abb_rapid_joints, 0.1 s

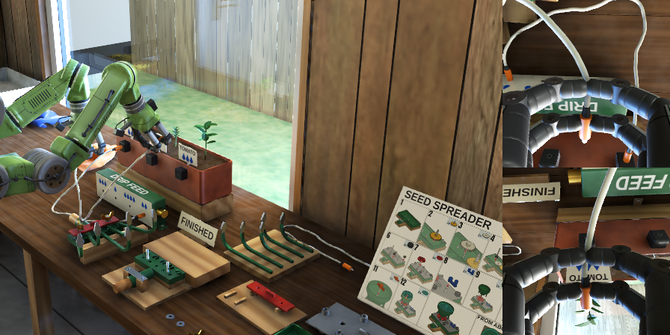R joints -5 -1 68 67 128 135 44, 607 -157 1073, 46 2 -89, 0 100 2, 0, tips 19 -7 130, 18 7 129, -18 10 128, -18 -11 128. L joints -18 -8 80 48 115 154 43, 514 59 1000, 9 -3 -100, 0 100 -3, 0, tips 19 6 131, 18 -5 131, -18 -10 129, -18 10 129. Torso joints 724. Base. Camera -473 -1643 1798, 64 66 -40, 72 -69 2
T_ROB_R: MoveAbsJ [-5.0,-1.1,67.9,67.5,128.3,135.3,44.0], vmax, fine, tool0;
T_ROB_R: g_MoveTo 0.0;
T_ROB_R: Set_thumb [18.5,-6.6,129.9];
T_ROB_R: Set_index [18.4,7.1,129.5];
T_ROB_R: Set_middle [-18.4,9.5,128.2];
T_ROB_R: Set_ring [-18.4,-11.2,128.3];
T_ROB_L: MoveAbsJ [-17.6,-7.9,80.1,48.5,115.4,153.6,42.9], vmax, fine, tool0;
T_ROB_L: g_MoveTo 0.0;
T_ROB_L: Set_thumb [19.0,5.7,130.8];
T_ROB_L: Set_index [18.4,-5.3,130.5];
T_ROB_L: Set_middle [-18.4,-10.5,128.7];
T_ROB_L: Set_ring [-18.4,10.2,128.9];
Set_torso [724.3];
Set_base [0.0,0.0,0.0];

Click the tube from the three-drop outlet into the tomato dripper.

T_ROB_R: MoveAbsJ [-5.2,5.1,65.7,57.6,122.9,142.3,39.4], vmax, fine, tool0;
T_ROB_R: Set_thumb [18.8,14.8,111.5];
T_ROB_R: Set_index [18.4,-24.8,100.1];
T_ROB_R: Set_middle [-18.4,-19.8,103.7];
T_ROB_R: Set_ring [-18.4,19.4,103.1];
T_ROB_L: MoveAbsJ [-17.3,-6.4,74.4,44.8,120.1,147.8,47.3], vmax, fine, tool0;
T_ROB_L: Set_thumb [18.2,-15.6,111.0];
T_ROB_L: Set_index [18.4,26.9,99.2];
T_ROB_L: Set_middle [-18.4,21.5,102.6];
T_ROB_L: Set_ring [-18.4,-20.9,102.6];
Set_torso [728.5];
Set_base [0.0,-0.1,0.0];
